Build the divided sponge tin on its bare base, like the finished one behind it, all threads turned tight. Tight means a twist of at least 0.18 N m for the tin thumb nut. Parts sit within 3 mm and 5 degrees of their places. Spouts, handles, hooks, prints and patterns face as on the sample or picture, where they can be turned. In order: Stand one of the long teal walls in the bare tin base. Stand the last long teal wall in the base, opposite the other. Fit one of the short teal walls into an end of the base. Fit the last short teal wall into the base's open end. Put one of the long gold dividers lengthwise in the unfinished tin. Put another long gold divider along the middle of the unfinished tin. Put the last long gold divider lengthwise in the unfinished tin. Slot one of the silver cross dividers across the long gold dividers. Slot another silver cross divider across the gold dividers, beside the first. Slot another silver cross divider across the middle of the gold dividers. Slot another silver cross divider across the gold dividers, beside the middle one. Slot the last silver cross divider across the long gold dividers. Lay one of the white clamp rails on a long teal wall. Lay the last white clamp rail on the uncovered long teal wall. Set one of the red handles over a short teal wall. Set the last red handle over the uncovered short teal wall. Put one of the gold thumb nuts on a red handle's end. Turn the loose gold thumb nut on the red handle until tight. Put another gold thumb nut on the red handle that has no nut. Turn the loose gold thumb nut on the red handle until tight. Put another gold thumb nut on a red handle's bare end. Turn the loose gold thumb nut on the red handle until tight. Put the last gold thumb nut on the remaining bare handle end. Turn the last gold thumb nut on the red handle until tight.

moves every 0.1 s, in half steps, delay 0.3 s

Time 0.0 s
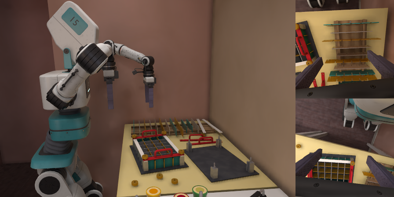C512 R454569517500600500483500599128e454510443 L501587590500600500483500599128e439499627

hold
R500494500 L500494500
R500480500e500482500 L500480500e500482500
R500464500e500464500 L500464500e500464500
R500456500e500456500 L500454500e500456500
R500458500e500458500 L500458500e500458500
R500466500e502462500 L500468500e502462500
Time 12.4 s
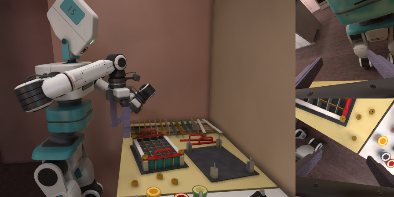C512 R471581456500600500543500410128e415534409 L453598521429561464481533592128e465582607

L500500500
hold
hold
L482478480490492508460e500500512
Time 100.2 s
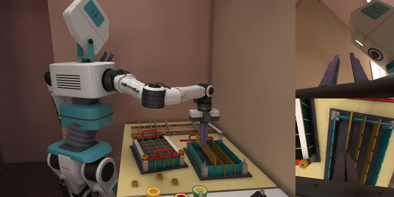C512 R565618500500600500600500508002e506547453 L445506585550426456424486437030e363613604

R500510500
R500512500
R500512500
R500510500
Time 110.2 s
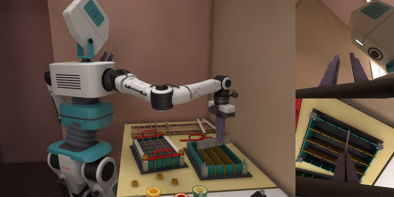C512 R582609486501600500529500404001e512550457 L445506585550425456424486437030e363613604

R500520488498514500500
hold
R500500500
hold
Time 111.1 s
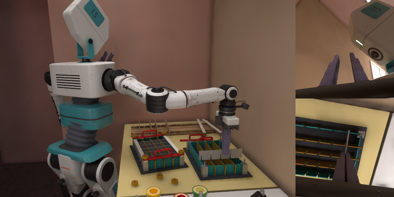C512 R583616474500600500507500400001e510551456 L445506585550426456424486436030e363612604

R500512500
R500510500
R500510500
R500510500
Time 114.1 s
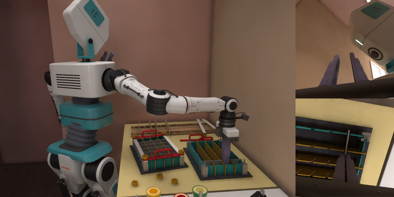C512 R583628474500600500507500400001e510553456 L445506585550425456424486437030e362612604

hold
R500492500
R500474500
R494456511500494502500
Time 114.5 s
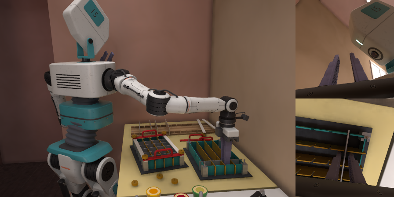C512 R583628474500600500507500400020e510553457 L445506585550425456424486436030e362612604

R485446536500482502500
R475448562500472500500e498494498
R465464585500468500500
R460480598500468500500
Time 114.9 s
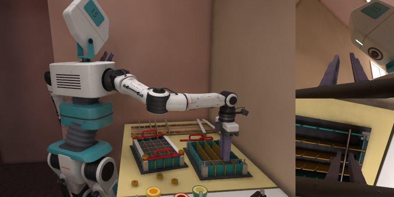C512 R582620478500600500514500401020e510551456 L445506585550425456424486437030e363612604

R459490602500468502500e514498509
R459494602502468502500e522502515
R459498602502468500500e525500517
R459500602500468500500e531492520
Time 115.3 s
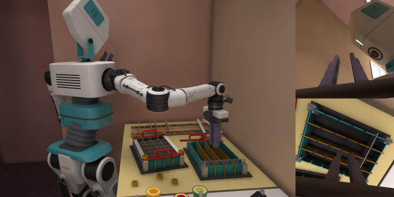C512 R573614498500600499537499407020e511550456 L445506585550425456424486437030e362612604

R459500604500468502500e543486531
R459500602502466502500e544490535
R459500602502466500500
R459498602502468500500
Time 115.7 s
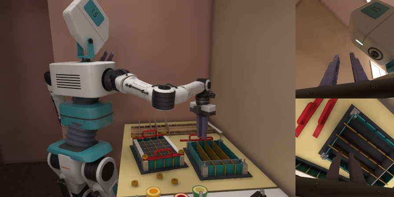C512 R564614520500600499559499419020e518548462 L445506585550425456424486436030e362612604

R459500602502468502500
R461500602502468500500
R459500602502468500500
R459500602502468500500
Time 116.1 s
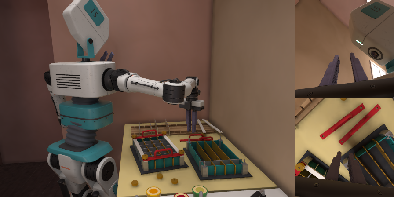C512 R555614543500600499577500436020e529544473 L445506585550425456424486436030e362612604

R459500602502468500500
R459500602500468500500
R459500604502468500500
R459502604502468500500e522474602
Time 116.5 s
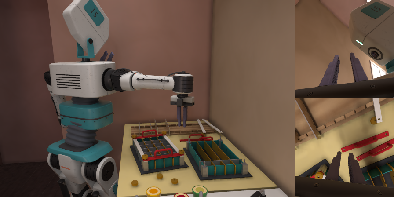C512 R546614565500600500590500457020e540538491 L445506585550425456424486436030e362612604

R459502602502466500500e515476609
R461502600502466500500e507484607
R461510594502468500500e498490600 Le498498498
R468516579502470500500e493494584
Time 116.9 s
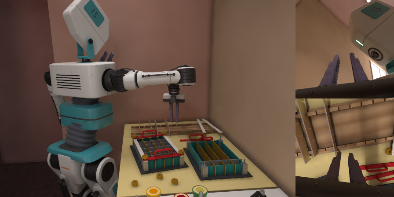C512 R537614588500600499598499481020e546533515 L445506585550425456424486437030e363612604

R479522553502476500500e493502556
R491522527502482500500e496508530
R496514507
R500504502
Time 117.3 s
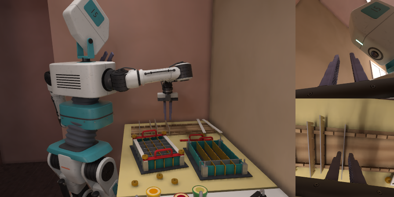C512 R530617605500600500600500503020e545532533 L445506585550425456424486437030e363612604

hold
hold
R502512500
R502522500
R500530500
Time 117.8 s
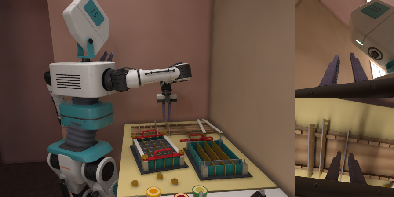C512 R530619606500600500600500507020e545533534 L445506585550426456424486436030e362612604

R500532500
R500528498498502500500
R500516500
R500506500500500500500
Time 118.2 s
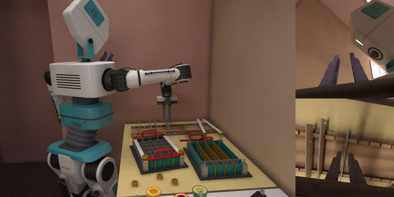C512 R530624606500600500600500507020e545535535 L445506585550425456424486436030e362612604

R500502500
hold
R500500500500500500480
hold
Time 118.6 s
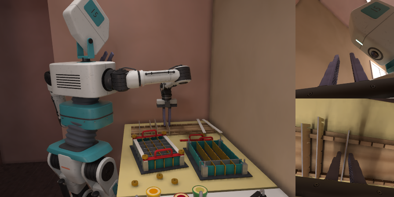C512 R530627606500600500600500506020e544536536 L445506585550425456424486436030e362612604

hold
hold
hold
hold
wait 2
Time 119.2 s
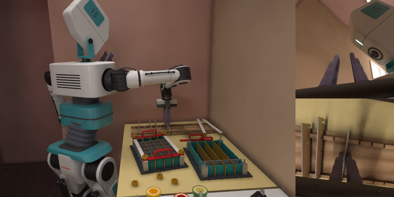C512 R530627606500600500600500506002e544536536 L445506585550426456424486436030e362612604

R500480500
R500456498
R504432493500506500500
R508422479500514500500
R522434449500522500500
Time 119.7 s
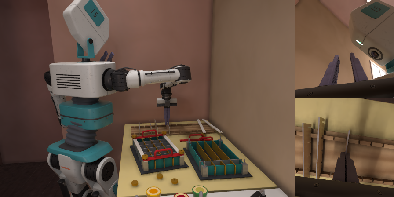C512 R530623606500600500600500506001e545534535 L445506585550426456424486437030e362612604

R535458419500530500500
R542476404500532500500
R542486402498532502500
R542492402498534502500
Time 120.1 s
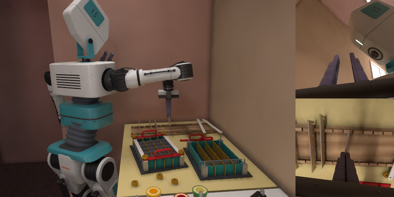C512 R535609595500600500600500490001e546531521 L445506585550425456424486437030e362612604

R542496402498534500500
R543498400498534500500
R543500400498534500500
R543500400498532500500
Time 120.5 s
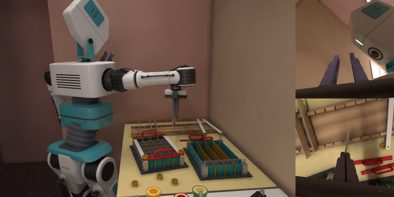C512 R544607574500600500594500465001e543536498 L445506585550426456424486437030e362612604

R542500402498532500500e455532421
R543502400498534500500e453536429
R542500402498534500500
R543500400498534500500
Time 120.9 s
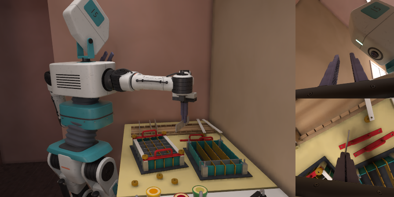C512 R553607552500600500582500443001e534542479 L445506585550426456424486437030e362612604

R543500400498534500500
R542500402500534500500e457522461
R542500402500532500500e462520468
R542502402498532500500e468514475
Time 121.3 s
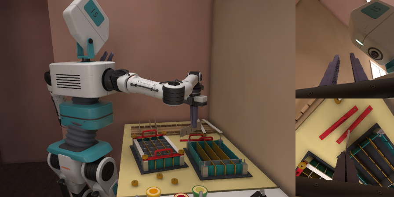C512 R562607530500600500564500424001e524548466 L445506585550426456424486437030e362612604

R543504400498534500500e473510480
R544506403498534500500e477506483
R542510402498532500500e484504489
R541518410498532500500e486504491
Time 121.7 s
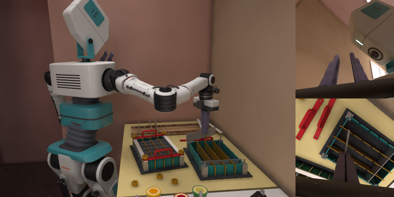C512 R572607509499600501543501410001e516552460 L445506585550426456424486436030e362612604

R536526422498534498500e491502494
R523532446498530500500e495504497
R512532472498524500500e498506500
R506520491498514498500
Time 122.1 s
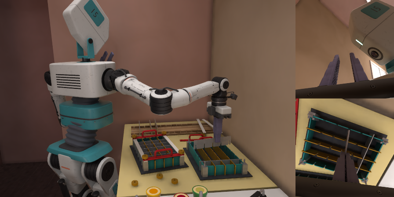C512 R580611489499600500519501402001e513553458 L445506585550426456424486436030e362612604

hold
hold
hold
hold
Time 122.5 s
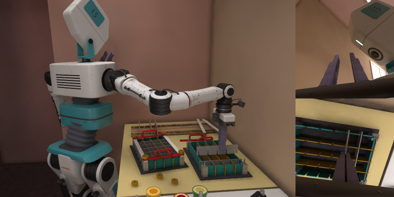C512 R582616485500600500507500400001e512554458 L445506585550426456424486436030e363612604

R500502498
R500504498500500502500
R498506500
R500508502
R500510500
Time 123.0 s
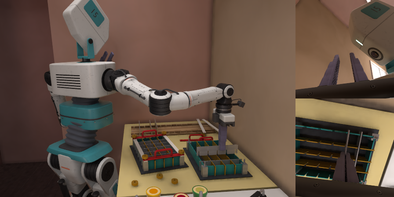C512 R582616485499600500508500400001e513554458 L445506585550426456424486436030e363612604

R500512500
R500512500
R500510500
R500510500
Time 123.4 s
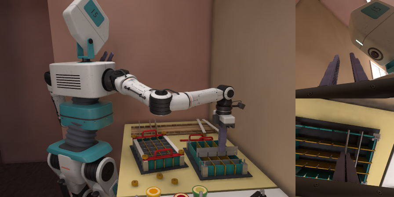C512 R582619485499600500508500400001e513554458 L445506585550426456424486437030e363612604

R500510500
R500510500
R500510500
R500510500
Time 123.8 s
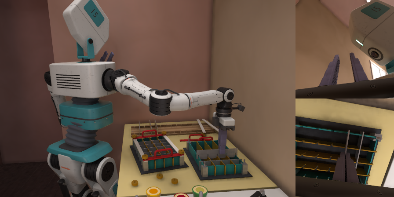C512 R582621485499600500508500400001e513554458 L445506585550426456424486436030e363612604

R500510500
R500510500
R500512500
R500512500
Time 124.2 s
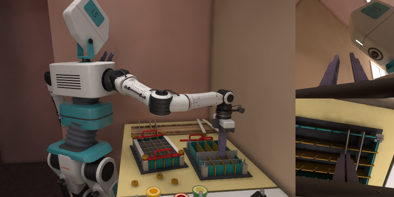C512 R582623485499600500508500400001e513554458 L445506585550426456424486437030e363612604

R500510500e498510502
R500510500
R500510500
R500510500
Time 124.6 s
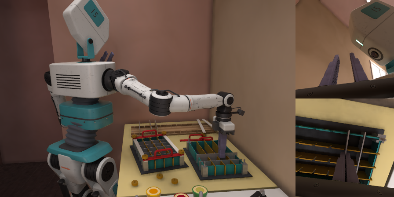C512 R582626485499600500508500400001e512555458 L445506585550426456424486436030e362612604

R500510500
R500506500
hold
hold
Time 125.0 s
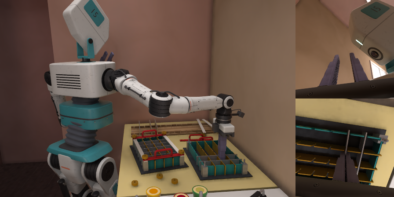C512 R582628485499600500508500400001e512556459 L445506585550426456424486436030e362612604

R500502500500500500519
hold
hold
hold
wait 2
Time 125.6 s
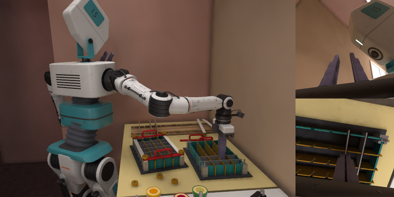C512 R582628485499600500508500400020e512556459 L445506585550425456424486436030e362612604

R500488500
R500470500
R492454511500494500500
R481446533500482500500e498496498
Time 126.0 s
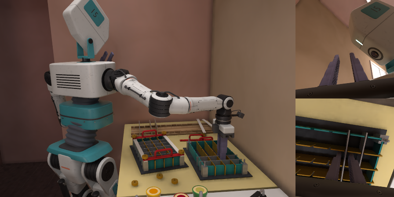C512 R582627485499600500508500400020e512555459 L445506585550425456424486437030e362612604

R468452555500474500500
R458466575500472500500
R452480586500470502500e505498503
R449488590502470502500e513500509
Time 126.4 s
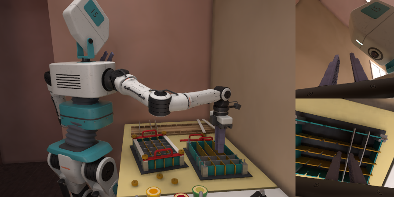C512 R578617492500600500519500402020e511554458 L445506585550425456424486437030e362612604

R449494592502470502500e518496512
R447498589500470502500e525492517
R449498590502470500500e527492520
R449500590502470500500e532490525
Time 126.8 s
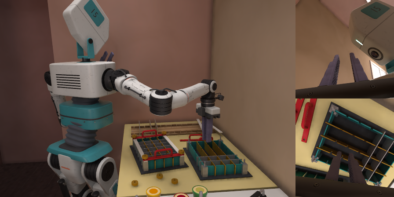C512 R567614511499600499541500409020e514553459 L445506585550425456424486437030e363612604

R449500592502470500500e540484533
R449500592502468502500e545482540
R449500590502468502500
R451500590502470500500
